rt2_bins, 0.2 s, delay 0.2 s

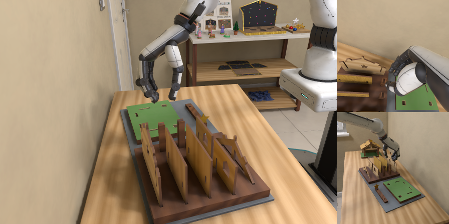R 771 306 213, -4 30 -95, 98 -16 -9, 28, tips 22 42 176, 30 91 178, 6 91 178, -18 92 173, -39 96 155. Base. Camera 832 994 533, -10 -87 -48, -99 13 -4

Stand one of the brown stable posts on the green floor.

0 129 131 126 127 128 129 201 128 128 128 128 128 128 128 128 128 128 128 128 128 128 128 128 128 128
